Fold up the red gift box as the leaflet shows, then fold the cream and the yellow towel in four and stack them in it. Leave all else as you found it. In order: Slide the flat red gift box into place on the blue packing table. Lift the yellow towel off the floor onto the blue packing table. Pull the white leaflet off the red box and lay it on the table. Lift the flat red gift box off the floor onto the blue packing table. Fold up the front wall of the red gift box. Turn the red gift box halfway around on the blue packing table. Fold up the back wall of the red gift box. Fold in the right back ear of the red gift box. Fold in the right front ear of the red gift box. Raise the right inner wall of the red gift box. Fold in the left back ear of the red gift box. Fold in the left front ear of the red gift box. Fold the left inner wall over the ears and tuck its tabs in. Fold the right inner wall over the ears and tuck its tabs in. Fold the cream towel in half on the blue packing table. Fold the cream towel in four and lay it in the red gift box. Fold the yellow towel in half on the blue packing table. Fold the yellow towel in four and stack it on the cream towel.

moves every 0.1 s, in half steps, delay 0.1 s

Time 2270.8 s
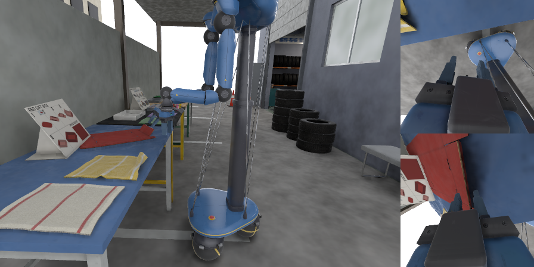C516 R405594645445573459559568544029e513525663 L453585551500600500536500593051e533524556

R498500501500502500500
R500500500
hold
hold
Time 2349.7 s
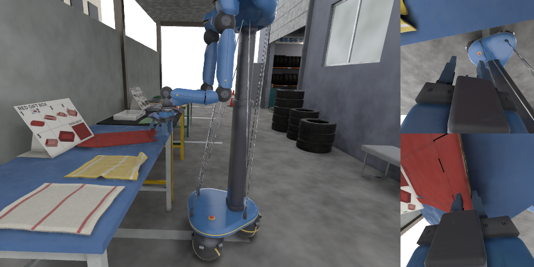C516 R412601623446580475573559534023e513525662 L453585551500600500536500593051e533524556

R502506506491500520500
hold
hold
hold
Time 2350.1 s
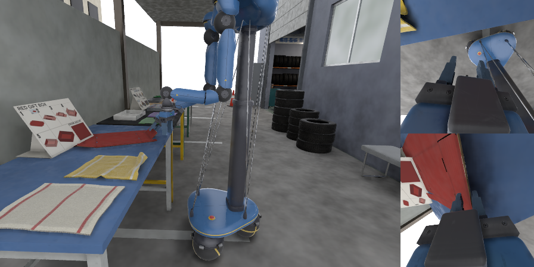C516 R412602624439574472567567532024e516525663 L453585551500600499536500593051e533524556

R495506496500500500493
R490512495
R487516494
R490514495
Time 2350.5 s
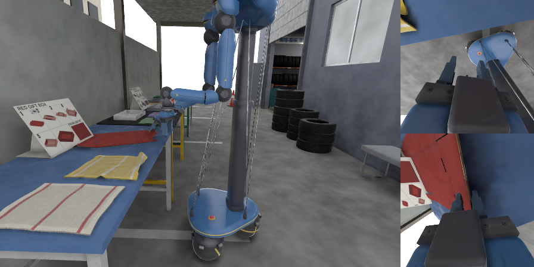C516 R410605623439574472567567532017e513525662 L453585551500600499536500593051e533524556

R493508497
hold
hold
hold
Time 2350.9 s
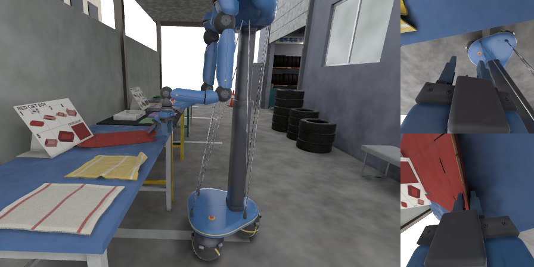C516 R409606622439574472567567532017e512524661 L453585551500600500536500593051e533524556

hold
hold
R500500500500500500483
hold
hold
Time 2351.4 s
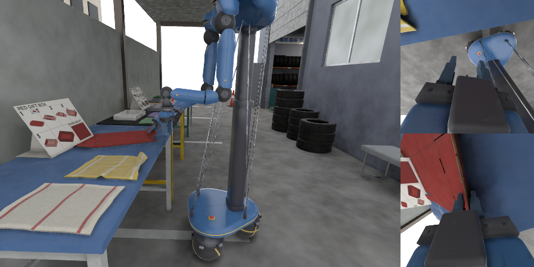C516 R409606622439574472567567532015e512524661 L453585551500600500536500593051e533524556

hold
hold
hold
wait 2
R509496504506500484500
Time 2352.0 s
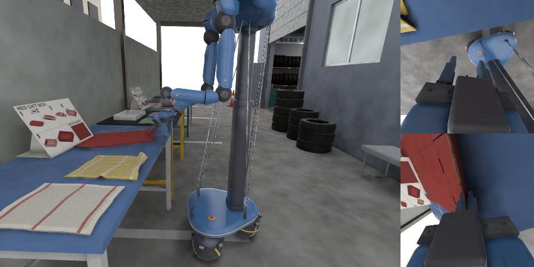C516 R409606622439574472567567532006e512524661 L453585551500600500536500593051e533524556

R520492509513500468500
R525490510516502462500
R526490512516502462500
R526492512516500462500
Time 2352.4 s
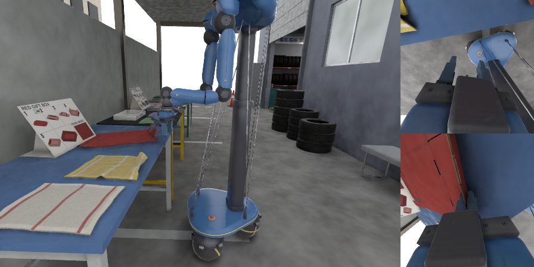C516 R414604625460590483581544538006e508524660 L453585551500600500536500593051e533524556

R525492510516500462500
R525492510516502462500
R523494509515502464500
R513496506508500476500
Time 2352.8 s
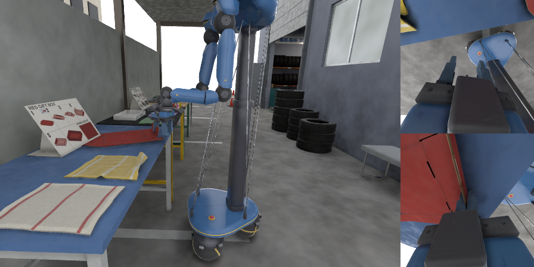C516 R419602627486599495590515542006e500523657 L453585551500600499536500593051e533524556

hold
hold
hold
hold
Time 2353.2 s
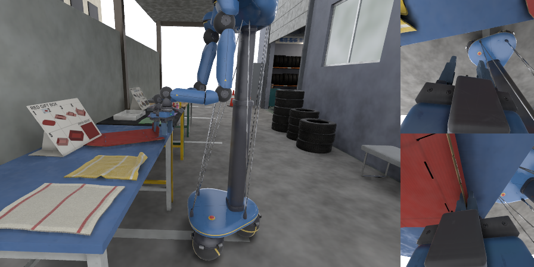C516 R419602627490599497590511543006e498523656 L453585551500600500536500593051e533524556

hold
R503500501
hold
hold
hold
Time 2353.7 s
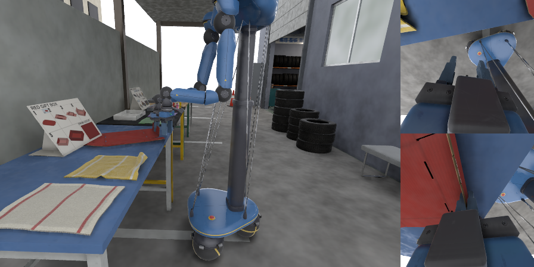C516 R420602627490599496590511543006e498523656 L453585551500600500536500593051e533524556

R485412491
R468322483
R440284469
R406280453499502498500
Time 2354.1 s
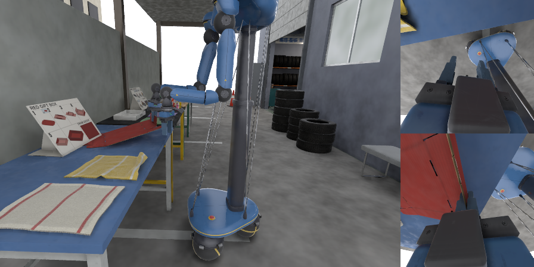C516 R415577625490599496590511542006e497522656 L453585551500600499536500593051e533524556

R437376469
R529558515
R582686543
R574714538
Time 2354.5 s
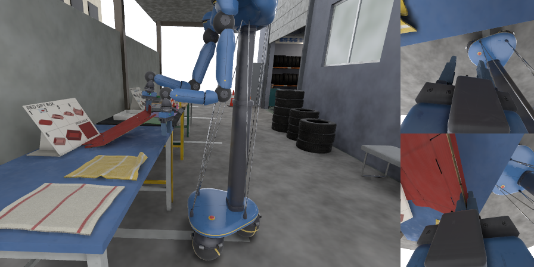C516 R413575624491600496590510542006e494521654 L452585550501600500536500593051e533525556

R548672524
R508514505
R471358485
R430286464
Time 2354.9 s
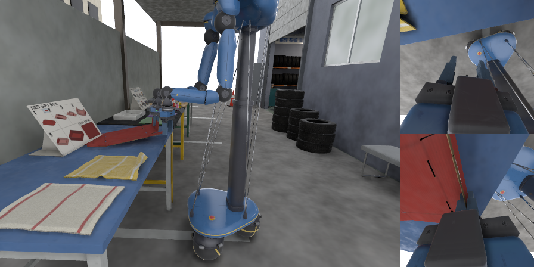C516 R416581626490599496590511542006e497522656 L453585551500600499536501593051e533524556

R400280450
R453406478
R548592524
R587700544
